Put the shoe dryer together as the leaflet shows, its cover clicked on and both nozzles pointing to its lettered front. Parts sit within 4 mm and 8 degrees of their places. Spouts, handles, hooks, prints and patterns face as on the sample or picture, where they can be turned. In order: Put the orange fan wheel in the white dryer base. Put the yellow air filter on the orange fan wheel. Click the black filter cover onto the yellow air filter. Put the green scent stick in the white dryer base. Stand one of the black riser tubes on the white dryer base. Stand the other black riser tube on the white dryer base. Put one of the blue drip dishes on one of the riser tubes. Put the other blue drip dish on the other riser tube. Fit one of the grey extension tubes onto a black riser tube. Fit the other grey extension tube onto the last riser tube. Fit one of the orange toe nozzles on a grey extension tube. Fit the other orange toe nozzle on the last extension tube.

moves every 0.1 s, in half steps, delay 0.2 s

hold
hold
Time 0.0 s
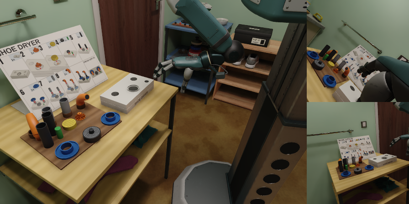C536 R518599418453588502413453514096t515488623i524605624m506606625e506503424

Ri501500500
Ri502500500m501500500
Rm502500500
Rm502500500
hold
Ri501500500
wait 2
B500500503
B500500511
B500500523
B500500534
B500500544
B500500553
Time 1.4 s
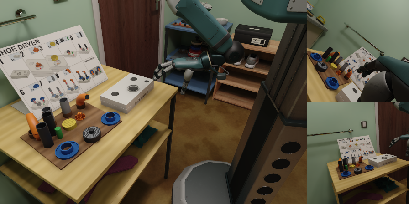C536 R518599415453588500412453510096t515488623i524605624m506606625e506503421

B500500561
R501500497 B500500568
B500500573
B500500577
R500500500500500500500 B500500579
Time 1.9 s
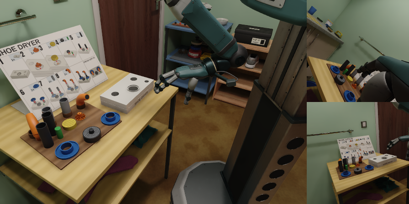C536 R520599395454588489412453490096t515488623i524605624m506606625e506503400

B500500580
B500500578
B500500574
B500500570
B500500565
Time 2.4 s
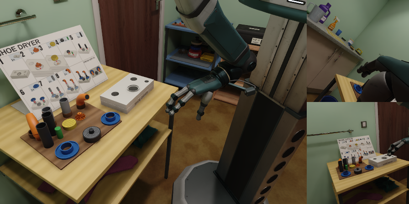C536 R529599369460588475420453463096t515488623i524605624m506606625e517503368

B500500557
B500500548
B500500539
B500500529
R500500502 B500500517
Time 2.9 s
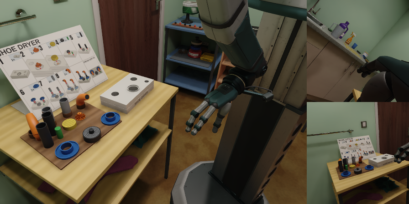C536 R539599356465588468428453448096t515488623i524605624m506606625e526503353

R498500502
B502500494
R498500500500500500500 B506500483
R500500500 B510500472
R498500500 B514500462
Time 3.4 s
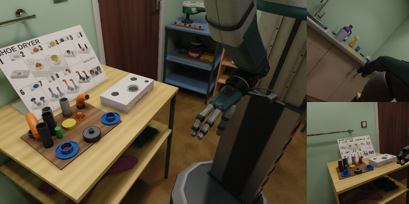C536 R540599354466588467430453447096t515488623i524605624m506606625e527503350

B518499453
B521499444
B523499437
R498500502 B525498432
B528498426
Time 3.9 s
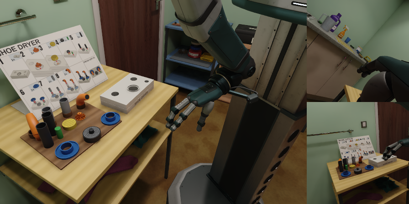C536 R524599360461588473422453459096t515488623i524605624m506606625e513503356

B529498423
B530498421
B530498420
B530498421
B529498423
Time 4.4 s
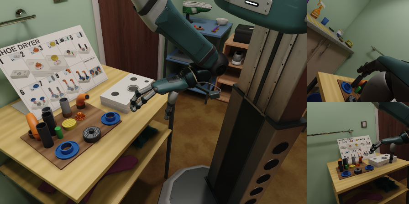C536 R497599380454588487413453485096t515488623i524605624m506606625e484503381

B527498427
B525498433
B523498439
B520499448
R500500500 B517499456
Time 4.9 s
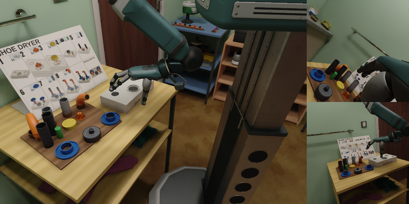C536 R481599400453588498412453507096t515488623i524605624m506606625e470503402

B513499465
B509499475
B505499486
R501500499
hold
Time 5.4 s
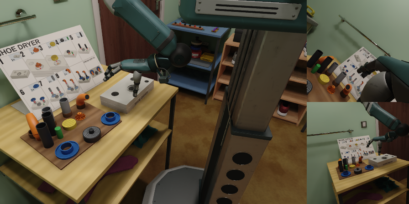C536 R474599413453588505414453519096t515488623i524605624m506606625e463503418

hold
hold
hold
R490488501499500499500t500509501i500487501m500491500 B500500500
R480478502497500497500t500511501i500485501m500488500
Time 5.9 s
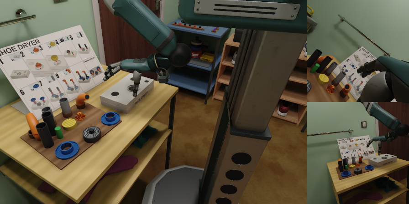C536 R474599413453588505414453519096t515488623i524605624m506606625e463503419

R462490505495502494500t500514501i500487500m500488500
R444510507493502490500t500512500i500489500m500488500
R429530508492502488500t500512500i500488500m500488500
R422546509491502487500t500512500i500488500m500488500
R419554509491504484500t500512500i500488500m500488500
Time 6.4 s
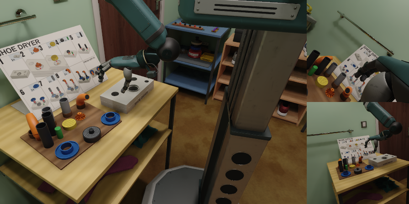C536 R462600414459591501411460523065t515506624i524584626m506588625e461490419

R420556510491504484500t500511500i500488500m500488500
R420556510492504485500t500510500i500488500m500488500
R422558509492504485500t500509500i500494500m500488500
R427558509494504487500t500510500i500495500m500495500
R436554510493504490500t500503500i500497500m500495500
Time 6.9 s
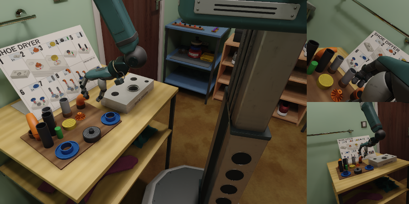C536 R441616416472596494408475528031t515522625i524566626m506569626e460488418

R452546506495504491500t500504500m500497500
R469536504496502493500t500503499i500498499m500497499
R483524502t501509498i499495499m500495498
R493514501t500502500i500499500m500499500
R499506501500500500500t500505499i500498500m500497500
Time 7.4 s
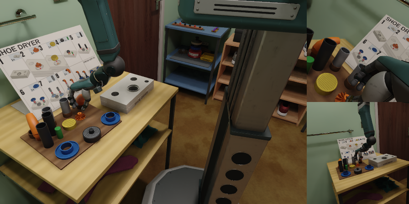C536 R429627417479597490407483531017t515530624i524562625m506563625e461494418

Rt499497501i500503501m500502501
Ri500502500
R500500500t500497501
R500502500
R500514500500500497500
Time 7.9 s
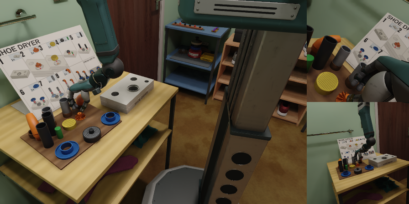C536 R429628417479597491407483531018t515530624i524563625m506564625e461495418

R501524501500500494500
R501528501499500496500
R500526500t500506500i500496500m500495500
R500518500
R499508501t500506500i500496500m500495500
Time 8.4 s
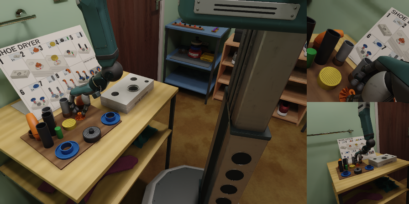C536 R429634417482598490406486532017t515531625i524563625m506563625e462499418

Rt500505500i500496500m500495500
Rt499500500i500495500m500499500
Rt500504499i500499500m500498499
Rt501510496i499497498m500496497
Rt501517494i498495497m500493496
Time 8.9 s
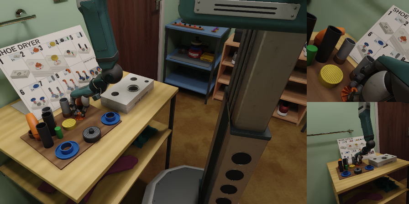C536 R429635418481598490406485532008t515535625i524558626m506559626e462500418

R500498500i498493497m500492496
R500478500
R500454500
R500430500
R501414501
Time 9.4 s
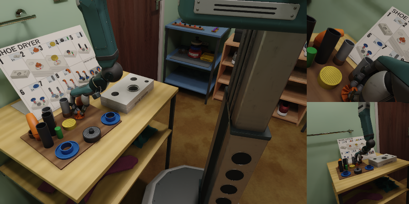C536 R429630417481598490406485532005t516538624i523558625m507558625e461496418

R508412506500502500500
R518418514501504499500
R533442524500506497500
R546470533502510496500
R563494546502512496500
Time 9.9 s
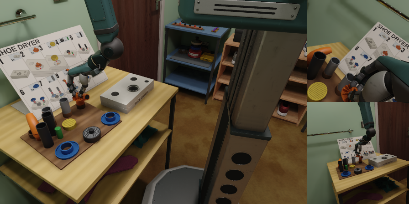C536 R432610420481598491407485533005t516538624i523558625m507558625e461477419

R572506556502516496500
R579512561502518496500
R582514564503520494500
R583514562502522493500
R582514564500524494500
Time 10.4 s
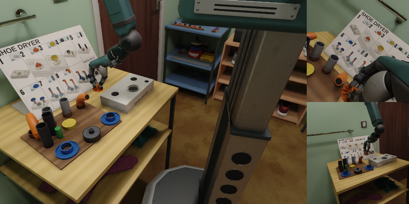C536 R452610435485599495413489548005t516538624i523558625m507558625e465477435

R580514562502526496500
R580518562502526496500
R574522557500526494500
R564524550500522494500
R546524536502516496500
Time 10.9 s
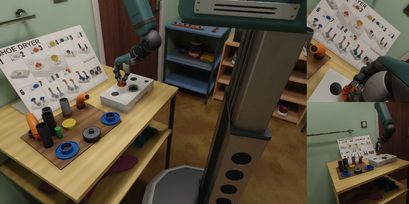C536 R472614449488599499424492565005t516538624i523558625m507558625e473482451

R531522523501510499500
R516516512501506499500
R507512507
hold
hold
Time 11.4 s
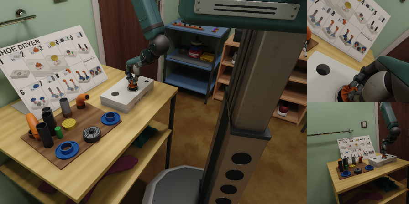C536 R481620456490599500432493573005t516538624i523558625m507558625e481489462

hold
R500506500501498499500
R499514499504496499500
R499520499
R500520500
R501518499
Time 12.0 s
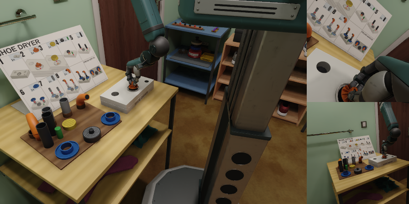C536 R481622456491600502431492572005t516538624i523558625m507558625e482492462

R500516500500500500500
R500518500
R500518500
hold
hold
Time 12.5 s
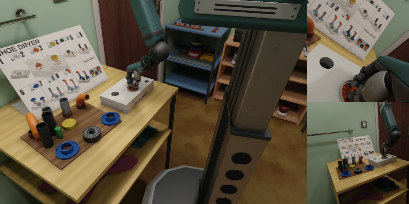C536 R481626456490600502431492571005t516538624i523558625m507558625e482496462

hold
R500502500t500508498i500497499m500496499
R500498500t499500500i500499500m500499500
R500496500t500498500i500502500m500502500
R500494500t500497500i499503500m500503500
R500486500
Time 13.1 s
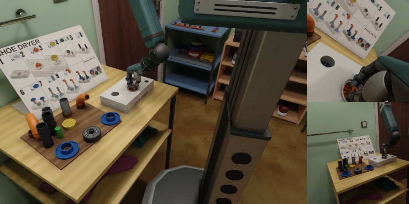C536 R481627456491600502430492571007t516537624i524559625m507558625e482496462

R500478500t499505500i500501500m499500500
R500482500t499505500i501501500m499500500
R500490500t499505500m500500501
Rt500505500m501500500
Rt501505498i500498500m500498499
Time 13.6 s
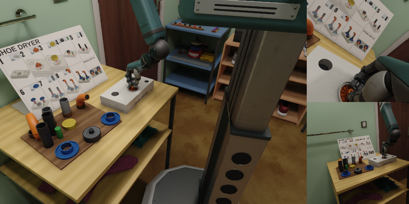C536 R481623456491600502431492571008t515538625i523561625m506561625e482493462

R501502501t502517493i498491498m500491496
R501504501t500501500i500496500m500495500
R500508500i500497501
R500512500i501498501m500497502
R500514500i500496500m500496500
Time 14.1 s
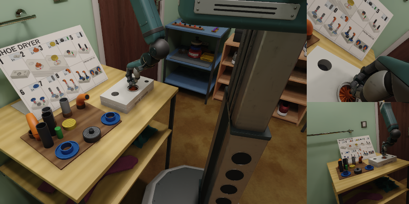C536 R481623457491600502431492572000t516548622i523558625m506556624e482493462

R501516499i500494500m500496501
R501518499m500499500
R500520497t501513495i498494497m499494497
R499516499t503526488i497489494m499490494
R500514500t504532484i496487493m499487493
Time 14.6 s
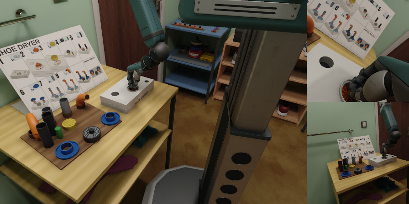C536 R481627457490600502431492572000t515542625i524552626m506551624e482497462

hold
R499510501
Ri498484493
hold
R500506506
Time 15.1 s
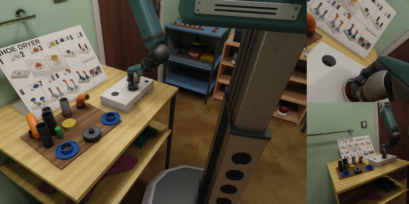C536 R481628456490600502430492571000t514546623i522554625m504547623e482497461

R496488504
R491466502t503525486i495487494m500494496
R482456489500494500500t502509494i497496497m501505501
R467456470500486500500t500475505i501516502m501527506
R447464451499478501500t500461506i502529502m502538507
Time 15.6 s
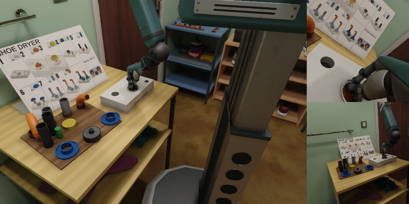C536 R481625456491600502430492571000t515557619i524550624m505542619e482494462

R432472440497474503500t500455507i500529502m501536508
R425478435497472503500t498465503i499520500
R423482432497472503500m500510500
R423486430497474503500
R421488428497476503500
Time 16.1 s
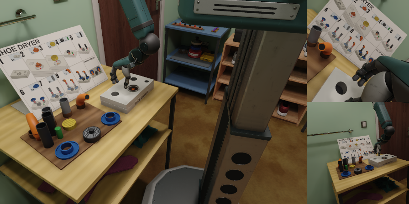C536 R466616444489599499418492556048t515516625i525580626m506578626e470483447

R421488428497476503500
R423488430497478503500
R423494430496480501500
R423500430496482501500
R424512431496484501500
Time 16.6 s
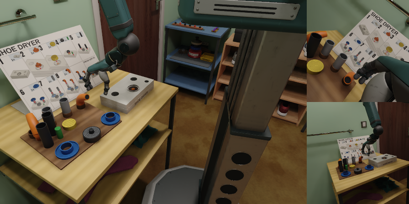C536 R444612423488599493407491535058t515510624i524583626m507583626e462476423

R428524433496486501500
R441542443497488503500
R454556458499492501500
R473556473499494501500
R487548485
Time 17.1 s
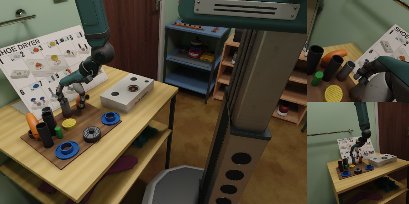C536 R426617408489599489403492523058t515510624i524583626m507583626e460480411

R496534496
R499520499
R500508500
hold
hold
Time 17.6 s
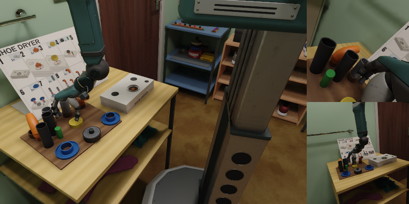C536 R422629404489599488402491520058t515510624i524583626m507583626e460492408

R512498508504496496500
R525496513509492492500
R537494517512490489500
R542494519513488491500
R537496517512488492500
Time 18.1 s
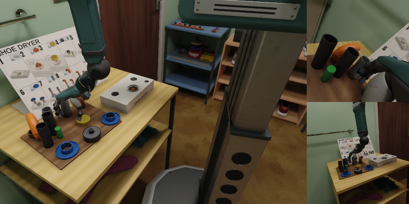C536 R426628406493599492402494516058t515510624i524583626m507583626e460489410

R528500513509492492500
R517504509505496493500
R508506506503498497500
R504504504501498499500
R501502501
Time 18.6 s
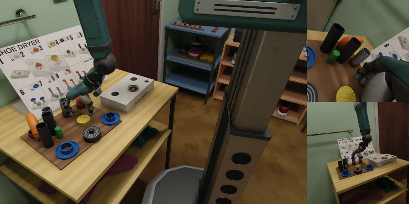C536 R434628410499600499400500509058t515510624i524583626m507583626e460488412

hold
hold
R500514500
R501528499
R501534499
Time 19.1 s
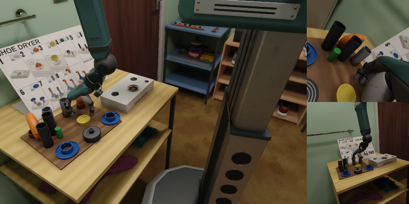C536 R434630410500600500400500508058t515510624i524583626m507583626e460489412

R499528499t500506500i499495500m500495500
R500518500
R500510500t500506500i500495500m500495500
Rt500505500i500495500m500495500
Rt500504500i500494500m500494500
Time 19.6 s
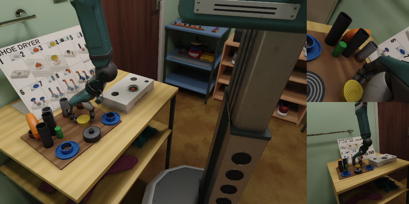C536 R434636410500600500400500508048t515515624i524578626m506578626e460495412

Rt500499500i500499500m500499500
Rt501506499i500497499m500498499
Rt501513498i499495499m500496498
R501496501t501517497i499493499m500493498
R501478501i499493499
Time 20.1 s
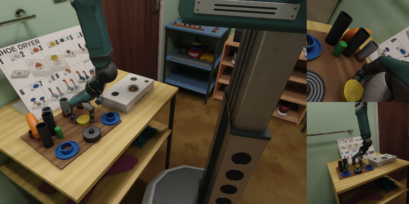C536 R434636410500600500400500508044t515516624i524575625m506576625e460496412

R503454503t501517497i499491498m500491498
R508430509500502500500
R515418516500504500500
R528418528500508500500t501516497
R542430543500514500500
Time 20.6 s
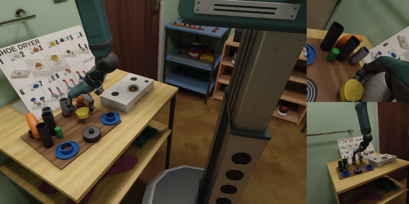C536 R435625411500600500400500509043t515517624i524575625m507576625e460487412

R555450558499518499500
R566470567499522499500
R571490573500524500500
R571504576500526500500
R573510577500528500500
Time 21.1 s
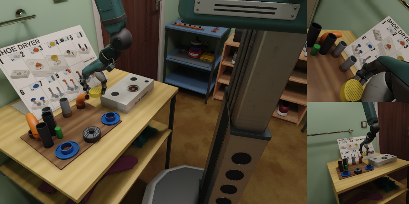C536 R449611425500600500403500524043t515517624i524575625m507575625e462471423

R574514576500530500500
R575516577501532499500
R574518576501532499500
R567522568501530499500
R558526561500528500500
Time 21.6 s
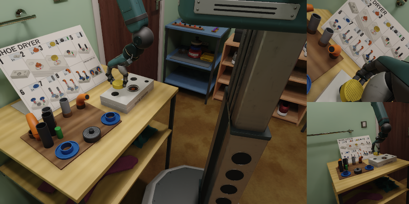C536 R470614446500600500415500553043t515517624i524575625m507575625e472478450

R543524545500520500500
R528522528501512499500
R515518516501506499500
R507514507
R503506503
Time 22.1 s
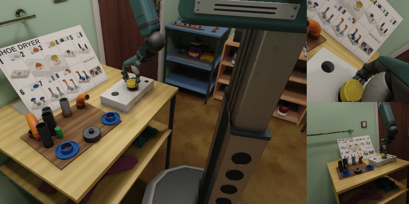C536 R480620456500600500425500566043t515517624i524575625m507575625e480485460

R501502501
hold
hold
R500506500501498499500
R500512500501496499500
R499514499500496497500
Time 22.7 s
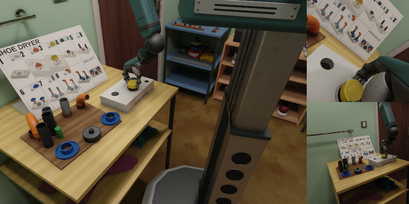C536 R480622457500600500425500566043t515517624i524575625m507575625e481486461

R497512500
R499510501
R500508500
hold
R500502500
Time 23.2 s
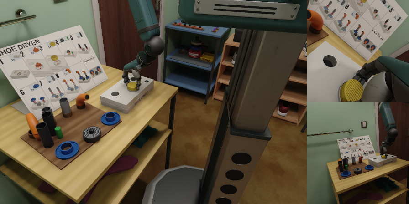C536 R480625457502600501423501564043t515517624i524575625m507575625e481490461

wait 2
Rt500508499i500496500m500496499
R500500500t500501500i500500501m500499500
Rt500498500i500502500m500502500
R500500500t500496500i500504500m500504500
Rt500494500i500507499m500508500
Rm500507500
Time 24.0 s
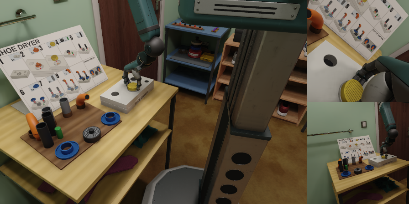C536 R480625457502600501423501564047t515515624i524576626m507576625e481490461

Rt500497500i500504500m500504500
hold
Rt500501500
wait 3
R500478497
R496460490500496500500t500506500i500494500m500494500
R483460467500488500500t500512500i500488500m500488500
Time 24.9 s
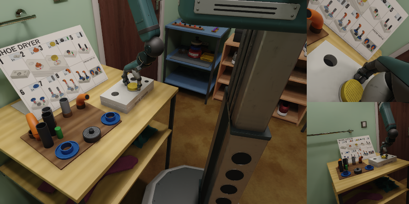C536 R480625457502600501423501564058t515511624i524583625m507583625e481490461

R472470442500478500500t500512500i500488500m500488500
R460480420500470500500t500511500i500489500m500489500
R454490407499466501500t500501500i500499500m500499500
R451496401499464501500t501506499i499496499m500497499
R451500401499462501500t500500499i500499500m500499500
